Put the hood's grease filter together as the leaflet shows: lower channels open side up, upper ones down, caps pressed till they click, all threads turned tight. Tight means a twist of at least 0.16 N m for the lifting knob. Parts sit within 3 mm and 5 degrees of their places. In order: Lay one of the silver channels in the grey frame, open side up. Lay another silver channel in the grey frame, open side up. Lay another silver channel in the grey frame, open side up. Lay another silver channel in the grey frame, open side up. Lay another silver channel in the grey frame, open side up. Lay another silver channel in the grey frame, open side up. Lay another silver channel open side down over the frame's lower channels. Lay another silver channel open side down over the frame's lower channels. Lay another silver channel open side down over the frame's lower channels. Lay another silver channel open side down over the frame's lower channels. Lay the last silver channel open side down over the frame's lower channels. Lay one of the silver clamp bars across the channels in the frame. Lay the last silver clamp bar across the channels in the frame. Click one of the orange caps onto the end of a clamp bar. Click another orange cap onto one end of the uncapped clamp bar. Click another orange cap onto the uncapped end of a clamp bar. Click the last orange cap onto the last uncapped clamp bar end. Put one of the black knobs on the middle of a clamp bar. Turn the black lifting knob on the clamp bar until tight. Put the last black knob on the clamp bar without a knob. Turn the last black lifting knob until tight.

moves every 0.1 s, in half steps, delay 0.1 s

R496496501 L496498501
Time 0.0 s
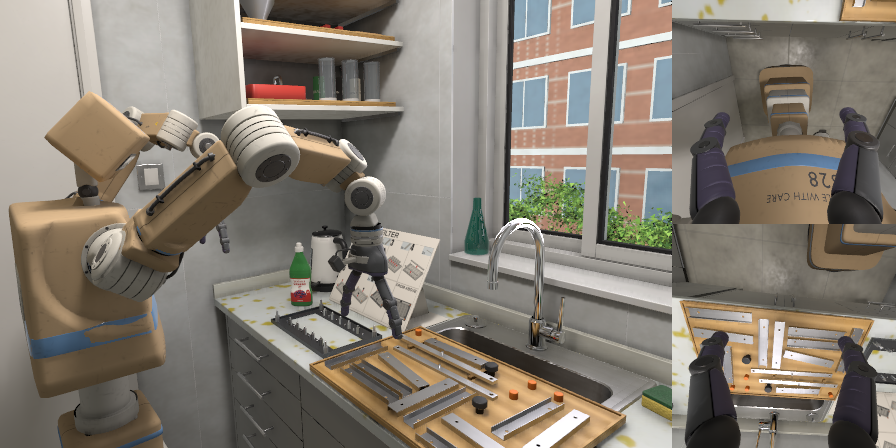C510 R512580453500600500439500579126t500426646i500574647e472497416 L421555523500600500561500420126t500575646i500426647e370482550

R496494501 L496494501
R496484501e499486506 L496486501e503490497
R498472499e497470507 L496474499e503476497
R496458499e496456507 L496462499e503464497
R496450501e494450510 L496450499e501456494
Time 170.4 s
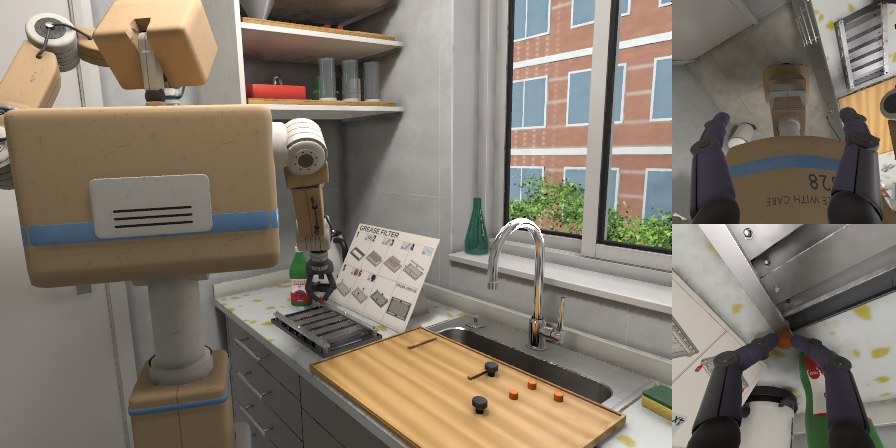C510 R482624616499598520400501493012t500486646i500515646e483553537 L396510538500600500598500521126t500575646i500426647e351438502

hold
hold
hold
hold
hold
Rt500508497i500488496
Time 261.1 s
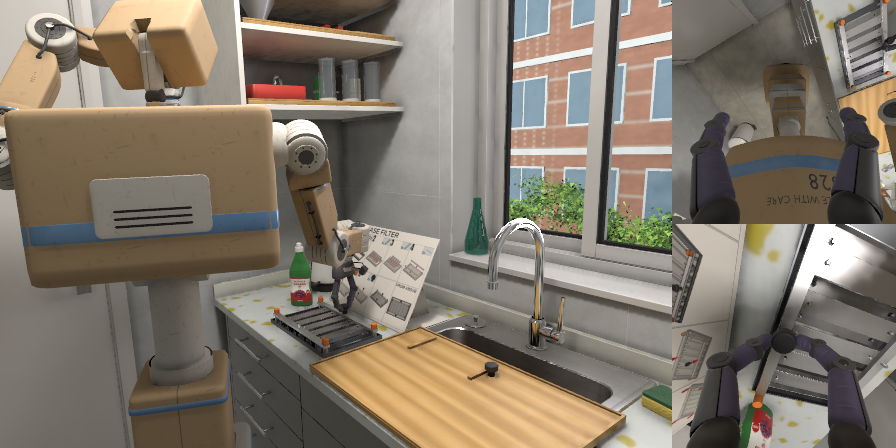C510 R502621586500600500437500423024t500479646i500520646e491560526 L396510538500600500598500521126t500575646i500426647e351438502

Rt500507498
Ri500489497
R498494499500508500500t500507498i500490497
R498494499500544500500
R498494499500586500500t500506498i500491497
R497494497500606500500
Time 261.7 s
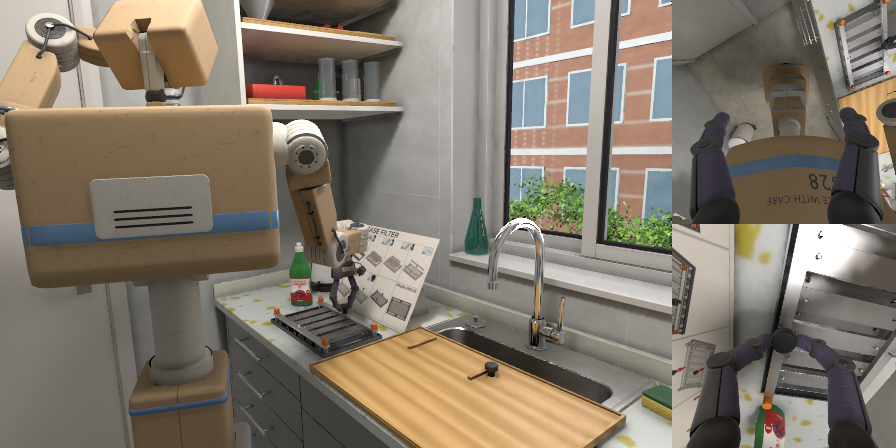C510 R502621586500600500422499437024t500479646i500520647e491560526 L396510538500600500598500521126t500575646i500426647e351438502

R497496497502612500500t500505498i500492497
R498496499501614498500
R498496499500614498500t500506498
R498496499500612500500t500508498i500491497
R499496496502612500500t500509497i500489496
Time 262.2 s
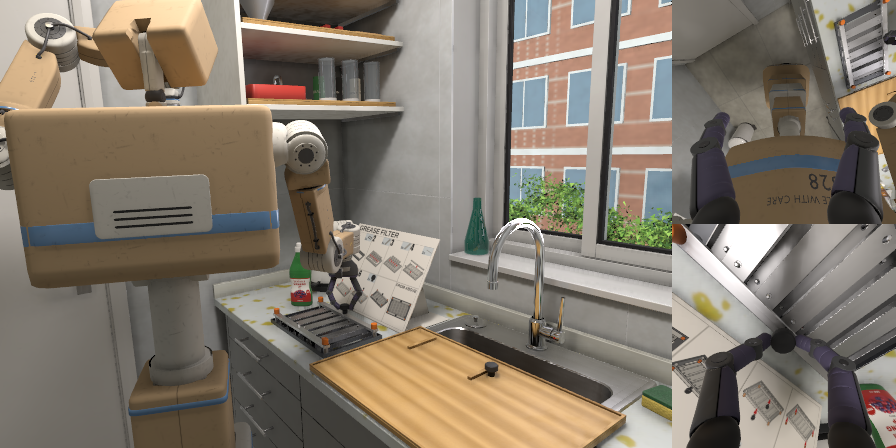C510 R501621586500600500405500532025t500478646i500520646e488563522 L396510538500600500598500521126t500575646i500426647e351438502

R499494496502610500500
R497494497500610500500
R498496499500612500500
R500496498500614498500
R499496496500612498500
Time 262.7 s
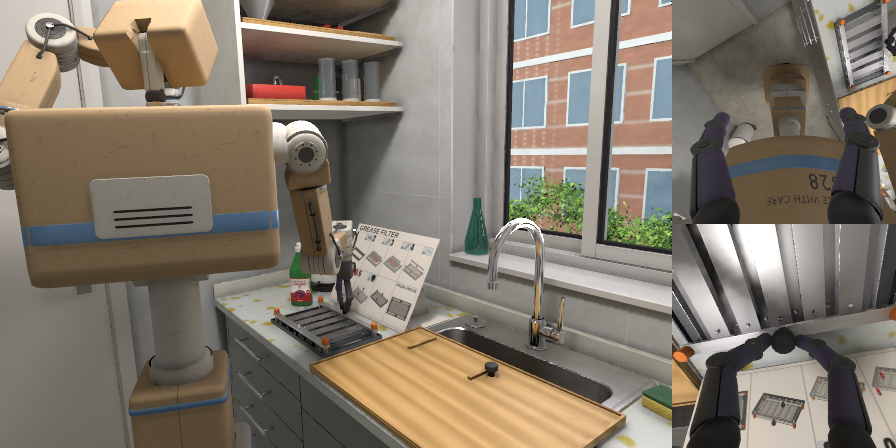C510 R501621586500600500474500597024t500479646i500520646e488564519 L396510538500600500598500521126t500575646i500426647e351438502

R499496496500614500500
R499496496500612500500
R498494499500612500500
R498494499500612498500
R497496497500610498500i500488496
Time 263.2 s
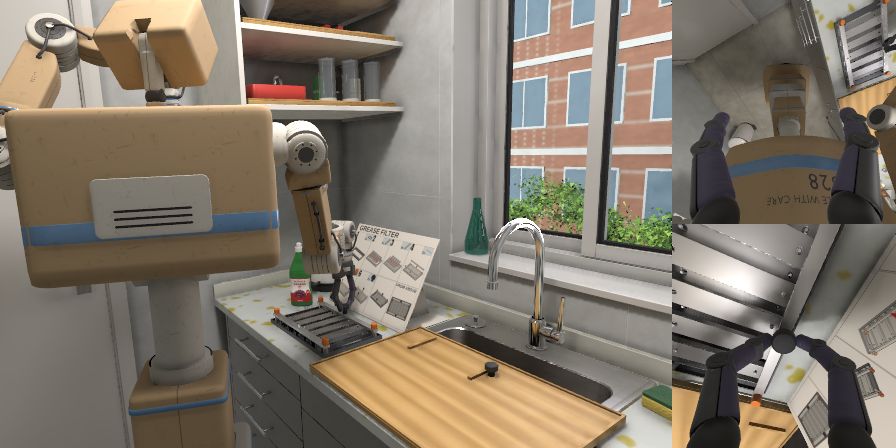C510 R501621586500600500568500574024t500479646i500520646e488564520 L396510538500600500598500521126t500575646i500426647e351438502

R497496497500612500500
R497496497500612500500
R498496499500612498500
R498494499500612498500
R497494497500612500500
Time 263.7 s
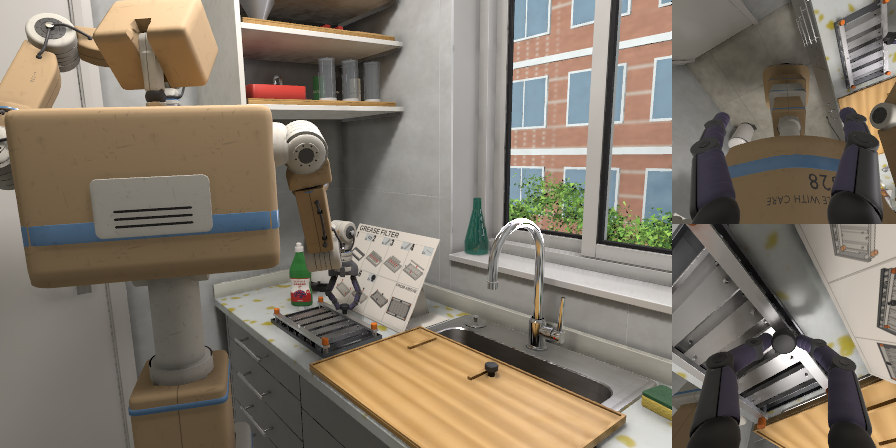C510 R501621586500600500598500482024t500479646i500520646e489563522 L396510538500600500598500521126t500575646i500426647e351438502

R497496497500612500500
R498496499500612500500
R498494499500604500500t500506498i500491497
R497494497500564500500t500502499i500497499
R498494499498514499500t500499500i500501500
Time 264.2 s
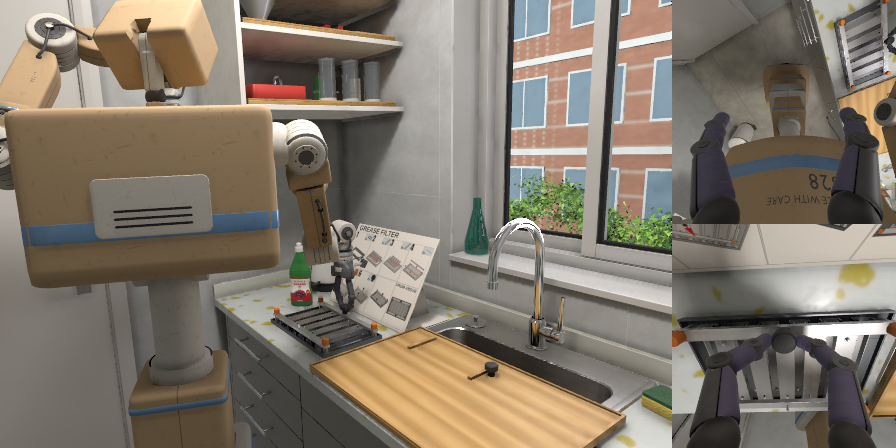C510 R501621586499600500542501409024t500479646i500520646e487560528 L396510538500600500598500521126t500575646i500426647e351438502

R498496499498454499500t500497500i500503500
R499496496500412500500t500496500i500503500
R499496496502392500500t500497500
R499496496502390500500
R499496496500388500500i500501500
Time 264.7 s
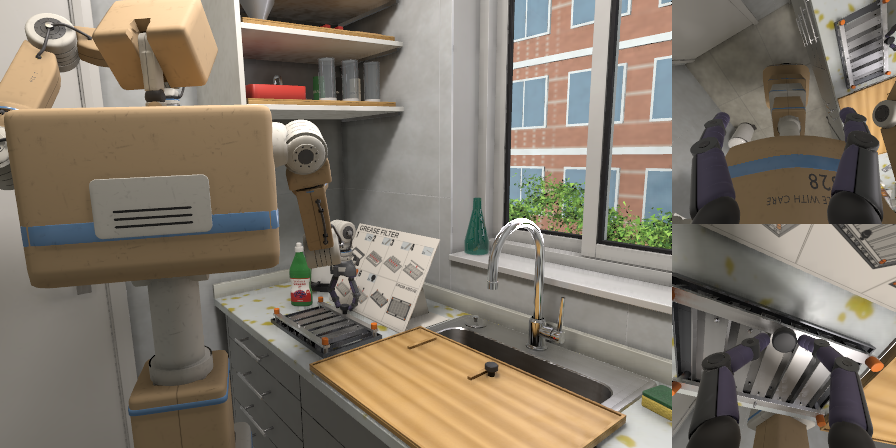C510 R501621586500600500585499447032t500475646i500524647e488561525 L396510538500600500598500521126t500575646i500426647e351438502

R500496498500388502500t500499500
R500496498500390502500
R498496499500392500500
R497496497500390500500
R499496496502392501500
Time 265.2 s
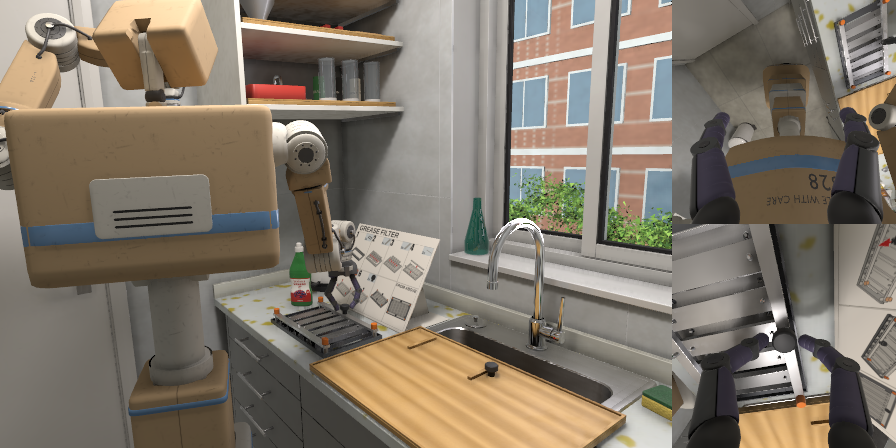C510 R501621586501600499591500542034t500474646i500525647e489563521 L396510538500600500598500521126t500575646i500426647e351438502

R499496496500390502500
R498496499500392500500
R498496499500388500500
R499498496500388502500
R499498496500390502500
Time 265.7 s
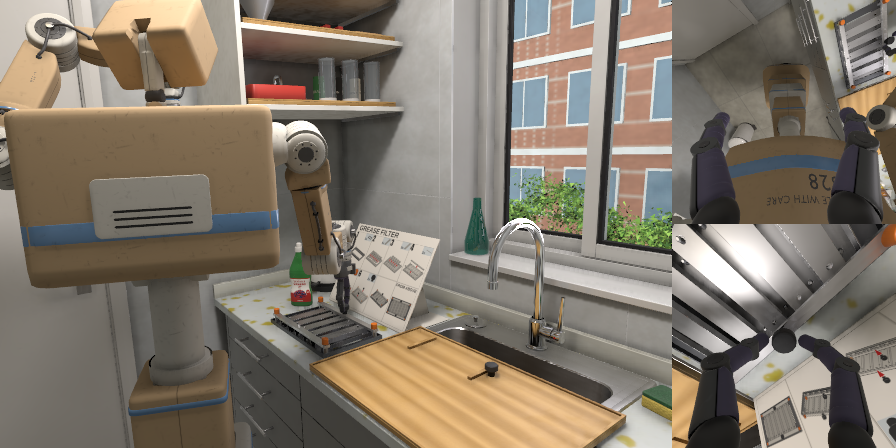C510 R501621586501600500515500599034t500474646i500525647e488564519 L396510538500600500598500521126t500575646i500426647e351438502

R500496498500390500500
R498496499500390500500
R500496498500390500500
R498496499500390500500
R500496498500390500500
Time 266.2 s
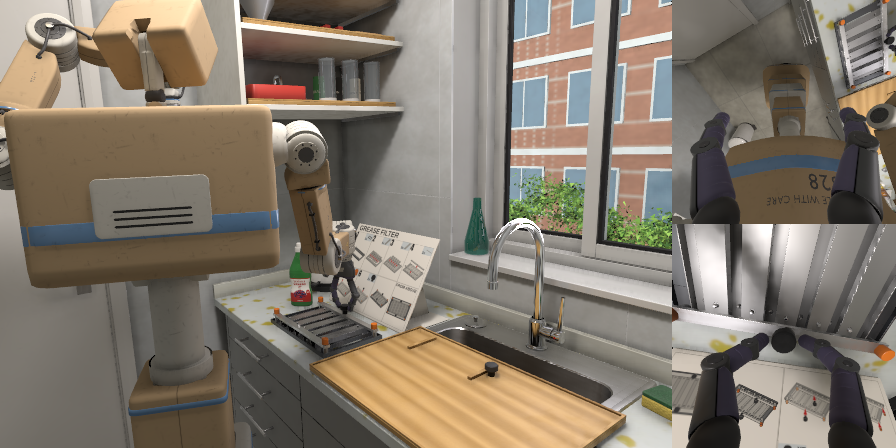C510 R501621586500600500426500567034t500474646i500525647e488564520 L396510538500600500598500521126t500575646i500426647e351438502

R500496498500390502500
R499496496500390502500
R497496497500388500500
R498496499500390500500
R500496498500392500500
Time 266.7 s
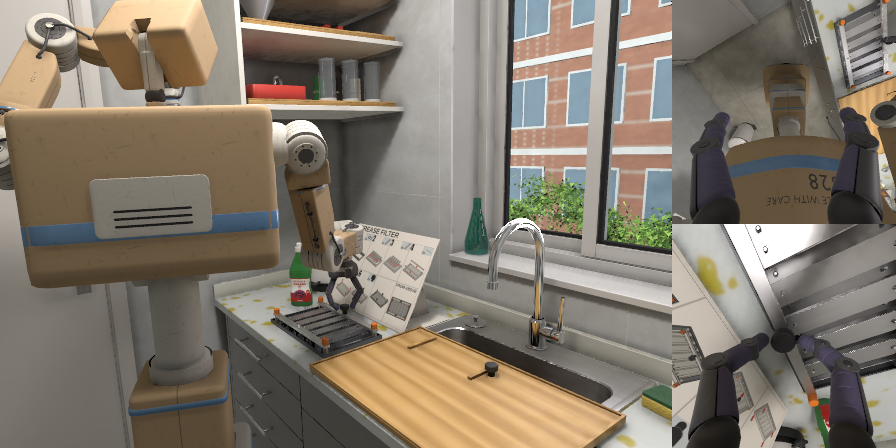C510 R501621586500600500403500474034t500474646i500525647e489563523 L396510538500600500598500521126t500575646i500426647e351438502

R499496496500398500500t500504500i500495500
R499496496500428500500
R499496496500468500500t500504500
Rt500501500i500498499
Rt500504498i500492497
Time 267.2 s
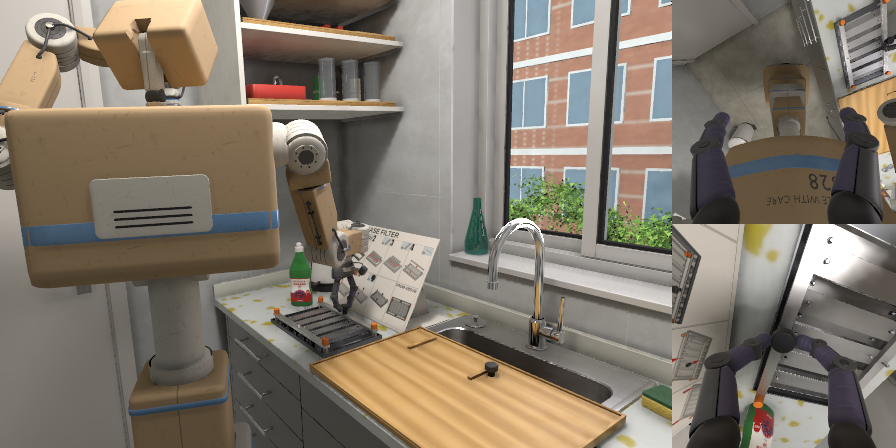C510 R501621586500600500436500423027t500477646i500521647e491560526 L396510538500600500598500521126t500575646i500426647e351438502

Rt500509497i500486495
Rt500510497i500485495
R498494499500508500500t500510497
R498494499500544500500t500510497i500485495
R498496499500584500500
R497496497500606500500
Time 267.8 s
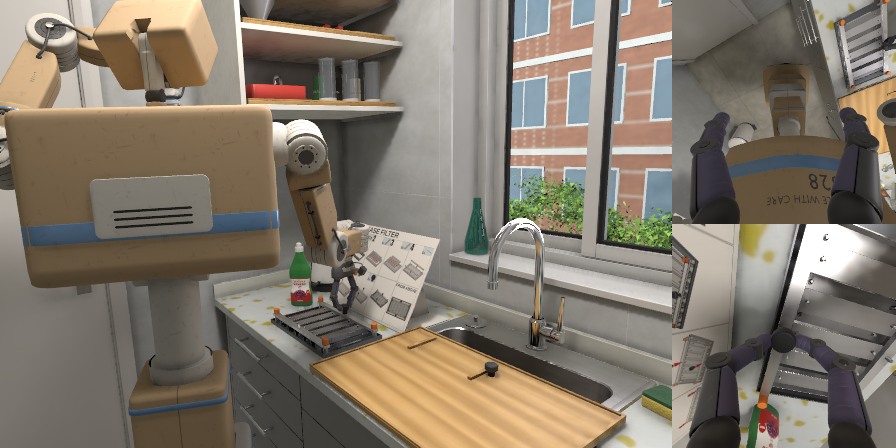C510 R501621586500600500427500432023t500479645i500519646e491561526 L396510538500600500598500521126t500575646i500426647e351438502

R497496497500612500500
R497496497500614500500
R499496496500612498500
R499496496500610498500
R500496498501610498500
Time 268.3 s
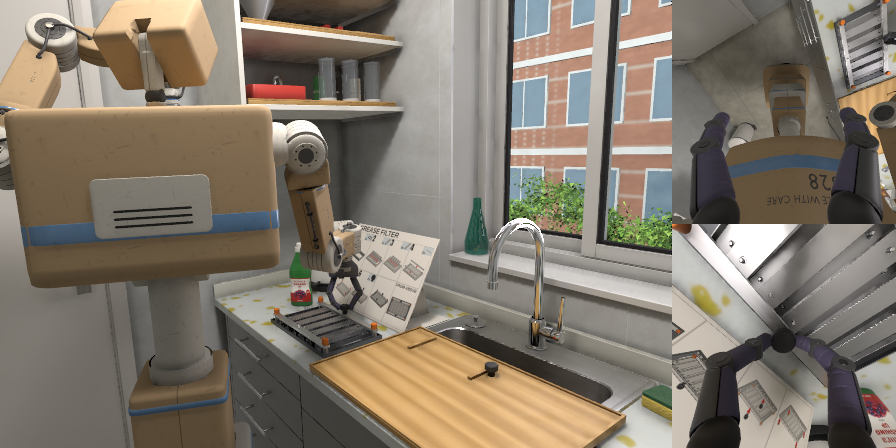C510 R501621586500600500403500523023t500479645i500519646e488563522 L396510538500600500598500521126t500575646i500426647e351438502

R498496499502612500500i500486495
R498496499500610500500
R497496497500612500500
R499496496500612500500
R499496496500610500500
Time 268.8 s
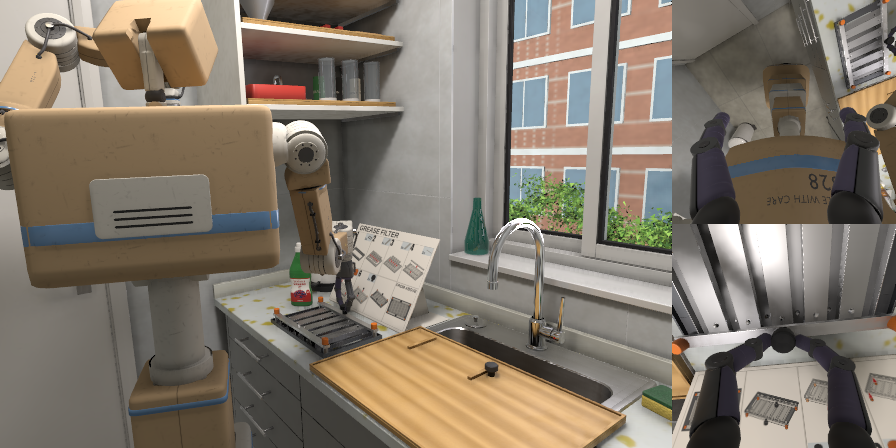C510 R501621586500600500467500594023t500479645i500519646e488564519 L396510538500600500598500521126t500575646i500426647e351438502

R499496496500612498500
R497496497500612498500
R497496497500610498500
R497496497500612500500
R497496497500610500500
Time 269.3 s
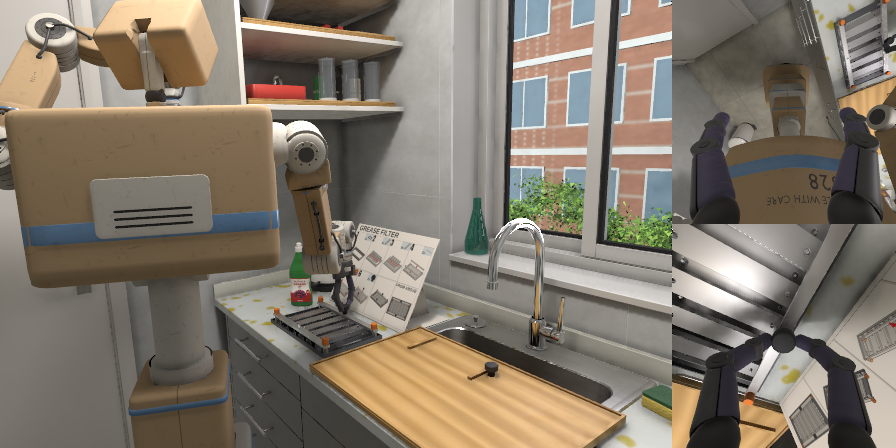C510 R501621586500600500561500579023t500479645i500519646e488564520 L396510538500600500598500521126t500575646i500426647e351438502

R497496497500612500500
R498496499500612498500
R498496499500612498500
R498496499500612500500
R498496499500614500500
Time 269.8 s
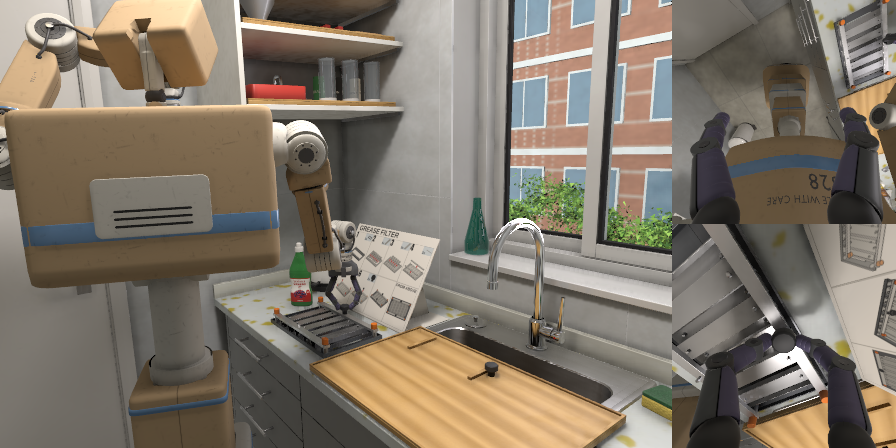C510 R501621586500600500600500492023t500479645i500519646e489563522 L396510538500600500598500521126t500575646i500426647e351438502

R498496499500612500500
R498496499500612500500
R498496499500604500500t500507498i500489497
R498494499500566498500t500502499i500496499
R498494499498514499500t500499500i500501500
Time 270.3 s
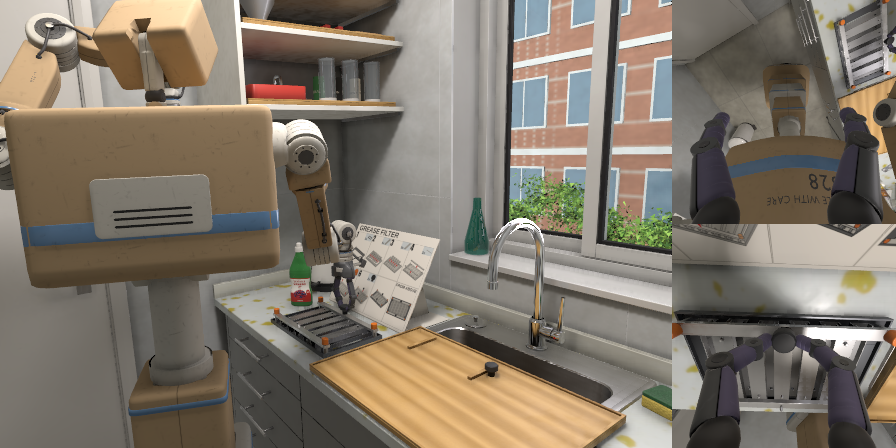C510 R501621586499600500548501412023t500479645i500520646e487560528 L396510538500600500598500521126t500575646i500426647e351438502

R498496499498456500500t500497500i500503500
R498496499500412500500t500497500
R499496496502392500500
R499496496502388500500
R499496496500388502500
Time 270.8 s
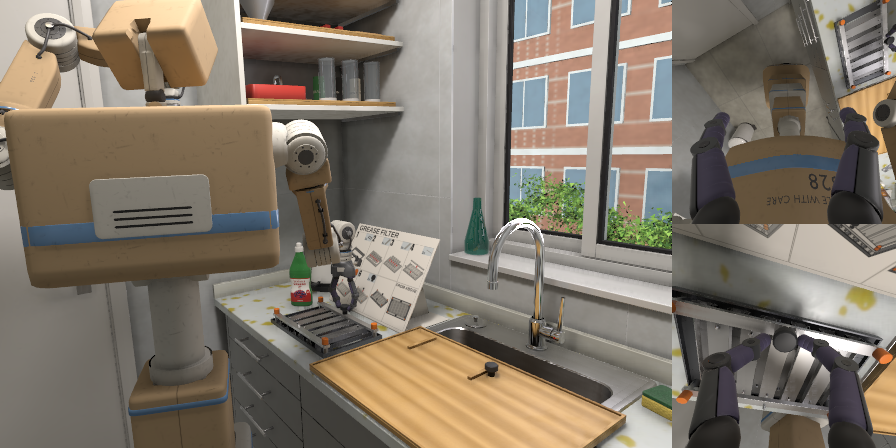C510 R501621586500600499578499438031t500476645i500523647e488561526 L396510538500600500598500521126t500575646i500426647e351438502

R500496498500390502500i500501500
R500496498500390500500
R499496496502390500500t500499500
R499496496500390502500i500501500
R500496498500390502500i500501500
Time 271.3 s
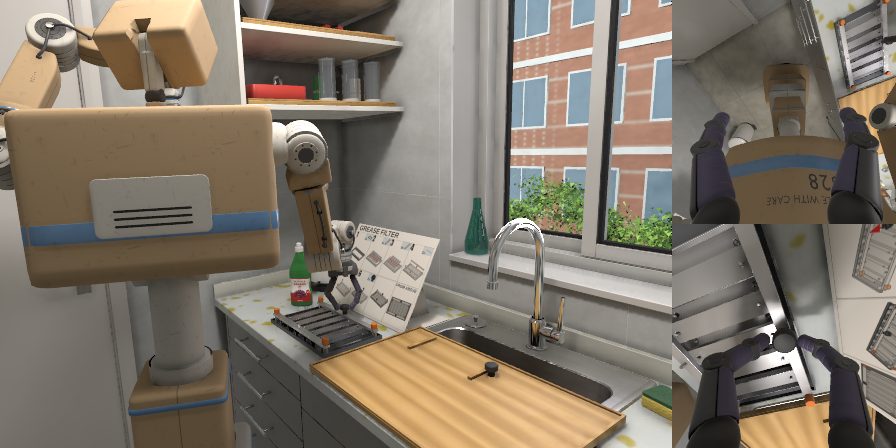C510 R501621586501600499595500531032t500476645i500524647e489563521 L396510538500600500598500521126t500575646i500426647e351438502

R498496499500392500500
R497498497502388500500
R497498497500388502500
R499496496500388502500
R500494498500392500500t500499501
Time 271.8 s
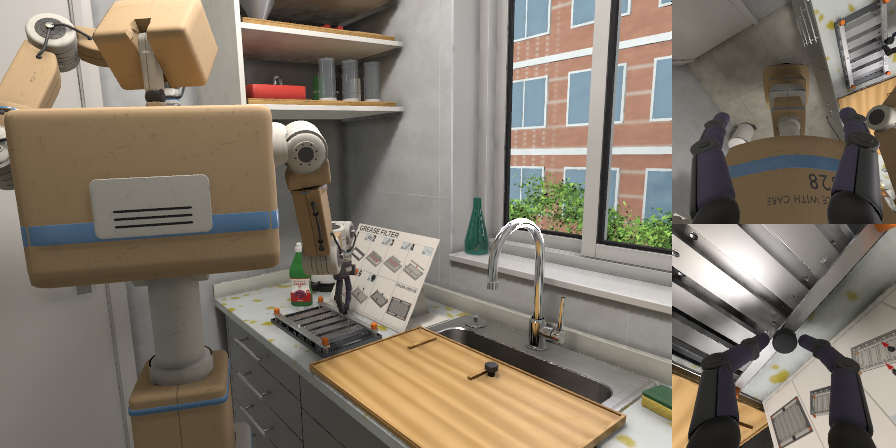C510 R501621586500600500525500597033t500475645i500525647e488564519 L396510538500600500598500521126t500575646i500426647e351438502

R500496498500390500500
R498498499500390500500
R498498499500388502500
R499496496500392500500
R500496498500392500500
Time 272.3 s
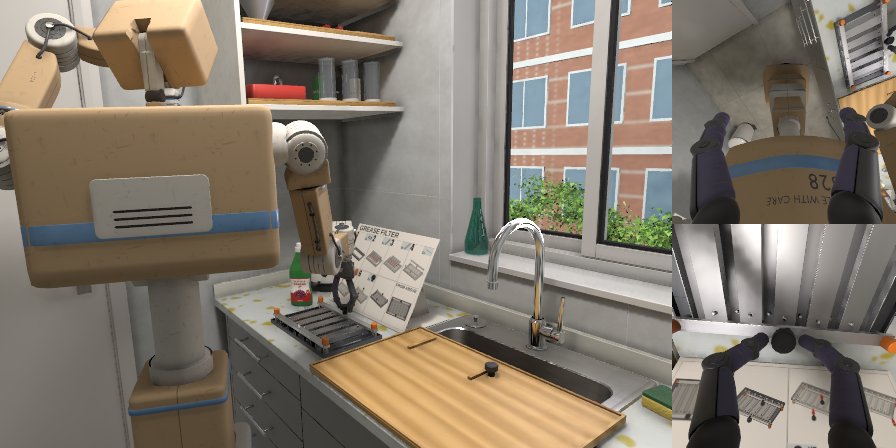C510 R501621586500600500433500574034t500474646i500525647e488564520 L396510538500600500598500521126t500575646i500426647e351438502

R500496498500388500500
R498496499500390500500
R497496497500390500500
R500496498500390500500
R500496498500388500500
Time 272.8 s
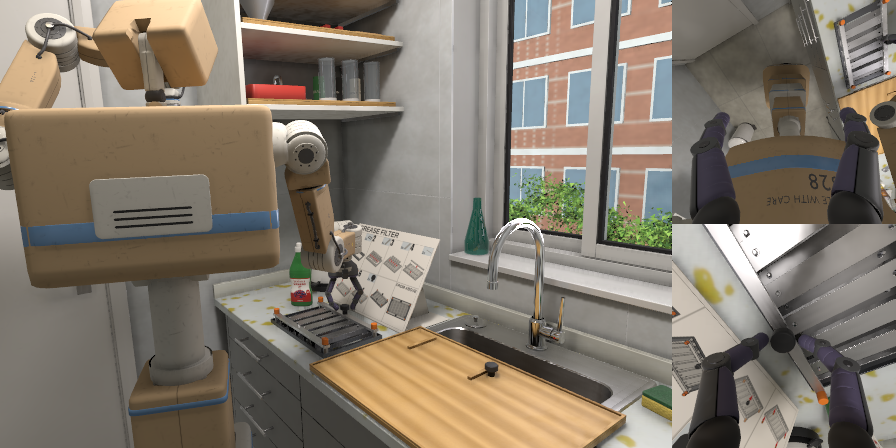C510 R501621586500600500401500486034t500474646i500525647e489563522 L396510538500600500598500521126t500575646i500426647e351438502

R499496496498398500500t500506500i500495500
R497494497498430500500
R499496496500468502500t500502499i500498499
R500496498t500504498i500494498
R500496498500500500500t500507497i500490496
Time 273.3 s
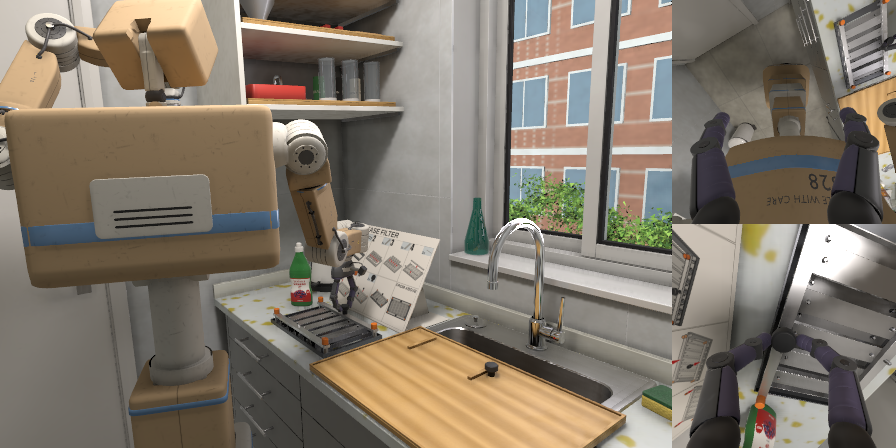C510 R501621586500600500435500424027t500478647i500522647e491560526 L396510538500600500598500521126t500575646i500426647e351438502

Rt500511496i500485495
R497494497500500500500t500510497
R497494497t500510497i500485495
hold
R500496498500508500500t500512496i500483494
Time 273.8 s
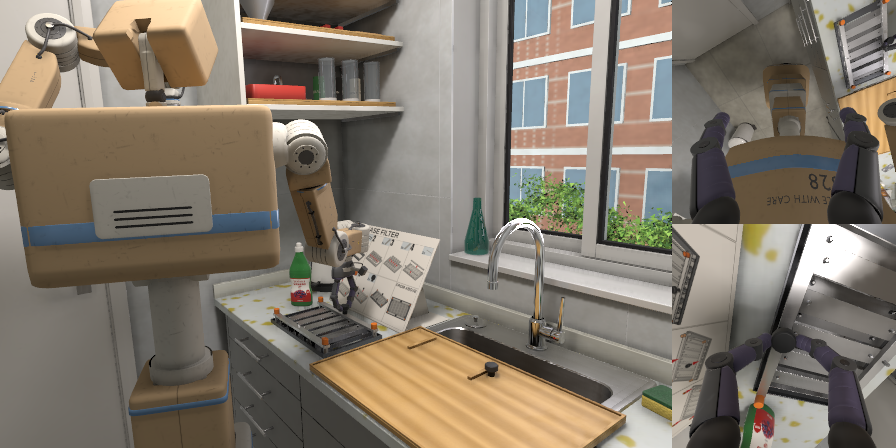C510 R501621586499600500435500424024t500479645i500520646e491560526 L396510538500600500598500521126t500575646i500426647e351438502

R498496499500544500500t500518493i500474489
R497496497500582500500t500519492i500473488
R497494497500604500500t500520492i500472488
R497496497500610498500
R499496496500606498500
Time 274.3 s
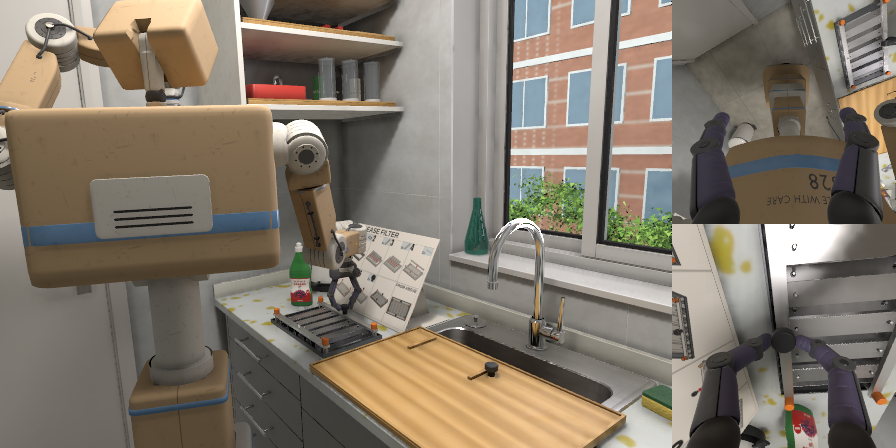C510 R501621586499600500407499463023t500480645i500519645e490562524 L396510538500600500598500521126t500575646i500426647e351438502

R499496496502606500500
R499496496502610500500
R498496499500610500500
R498496499500606500500
R497496497500606498500
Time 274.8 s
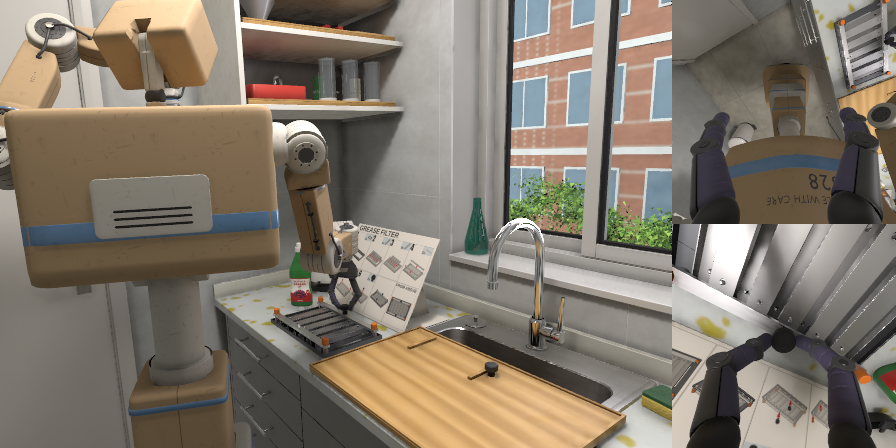C510 R501621586500600500417499556022t500480645i500519646e488564520 L396510538500600500598500521126t500575646i500426647e351438502

R497496497500606498500
R497496497500608500500
R497496497500608500500
R497496497500606500500
R497496497500608498500
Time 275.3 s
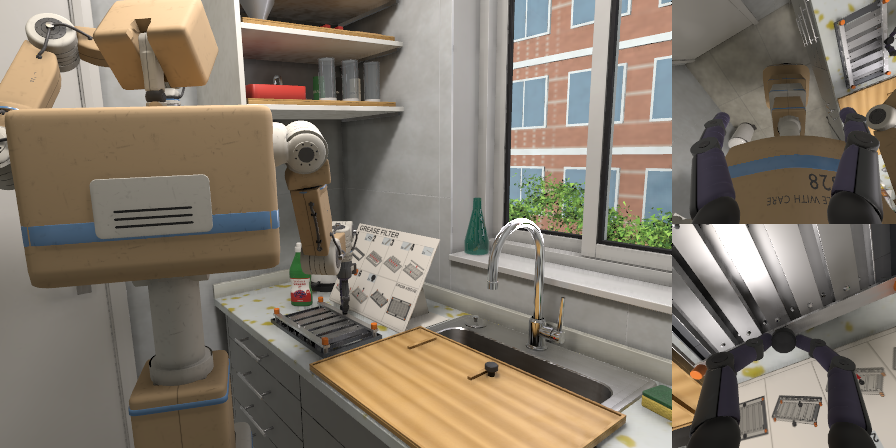C510 R501621586500600500498500600022t500480645i500519646e488564519 L396510538500600500598500521126t500575646i500426647e351438502

R497496497500608498500
R497496497500608500500
R497496497500606500500
R498496499500608500500
R498496499500608500500
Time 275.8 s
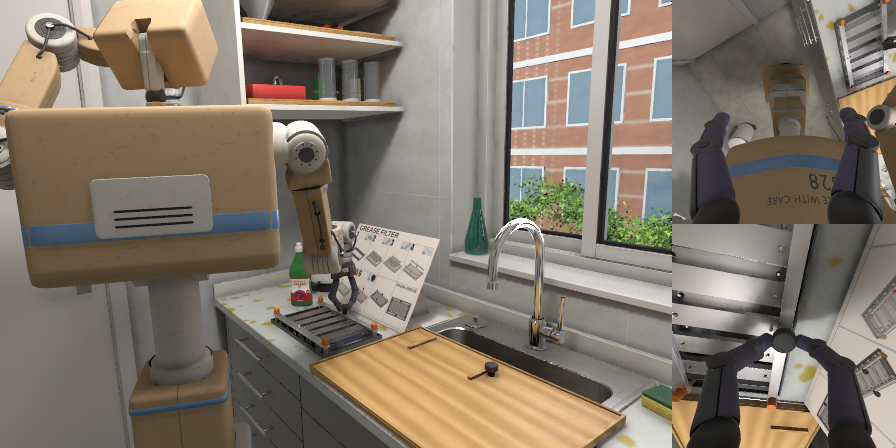C510 R501621586500600500581500558022t500480645i500519646e488564520 L396510538500600500598500521126t500575646i500426647e351438502

R498496499500606500500
R498496499498604500500
R498496499498576500500
R498496499500544500500
R498494499500530500500
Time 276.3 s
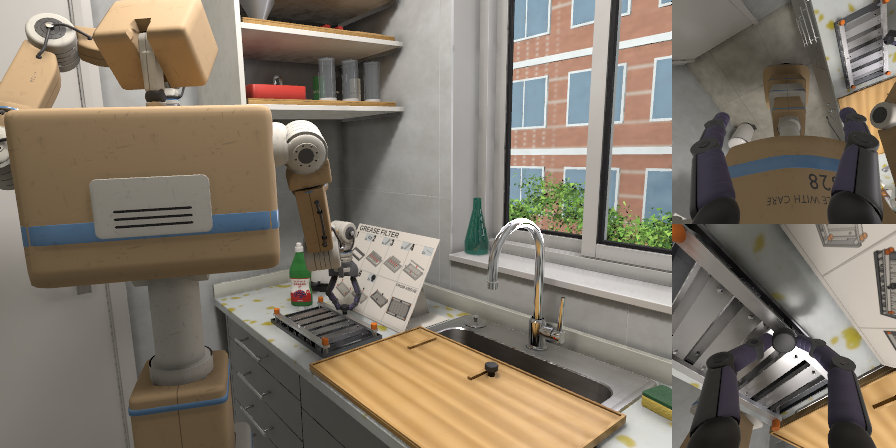C510 R501622586500600500597500474022t500480645i500519646e488562523 L396510538500600500598500521126t500575646i500426647e351438502

R498494499500526500500
R498496499500526500500
R498496499500526500500
R498494499500524500500
R498494499500524500500
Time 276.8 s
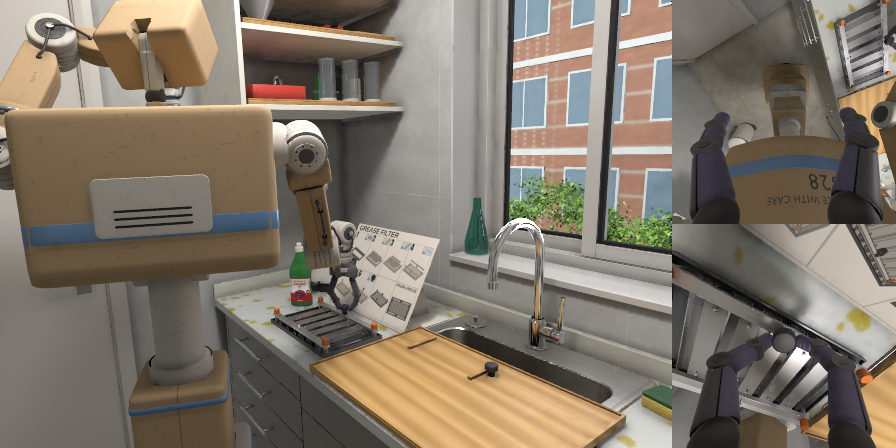C510 R501622586500600500587500450022t500480645i500519646e488562525 L396510538500600500598500521126t500575646i500426647e351438502

R498496499500526500500
R498496499500526500500
R498494499500526500500
R498494499500524500500
R498496499500526500500i500471486
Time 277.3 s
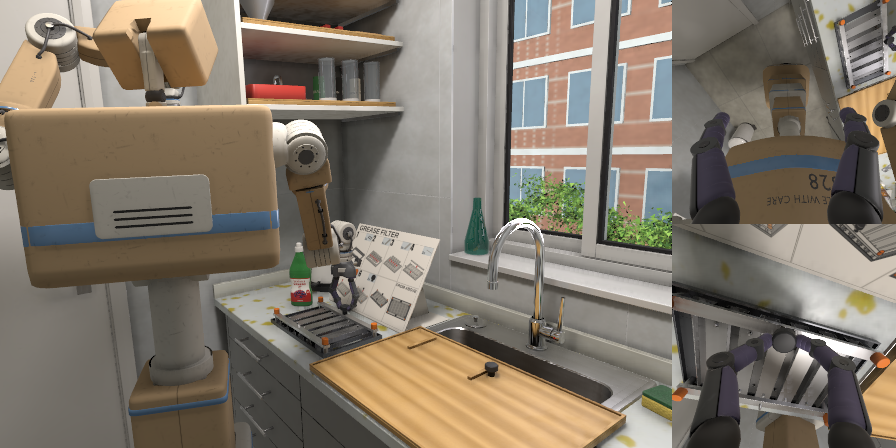C510 R501622586500600500573500432022t500480645i500519646e488561526 L396510538500600500598500521126t500575646i500426647e351438502

R497496497500524500500
R497494497500520500500
R498494499500512500500
R500496498500510500500
R498496499500510500500
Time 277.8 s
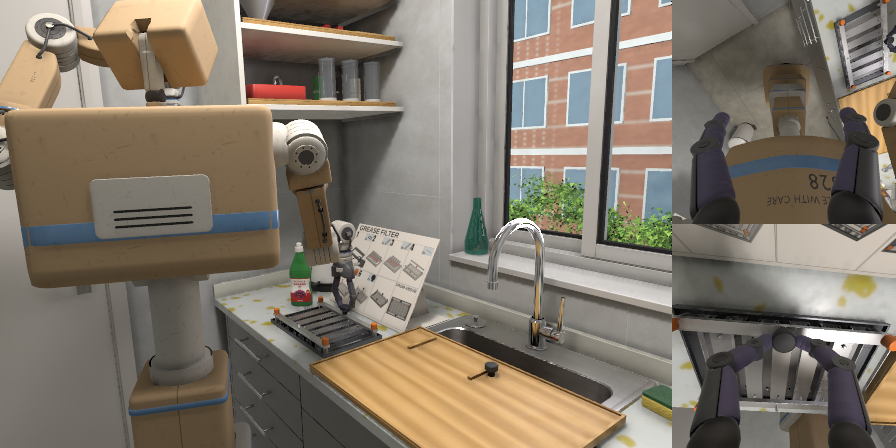C510 R501622586500600499559500419022t500480645i500519646e488560527 L396510538500600500598500521126t500575646i500426647e351438502

R498494499500510500500
R499496496500500500500
hold
hold
hold
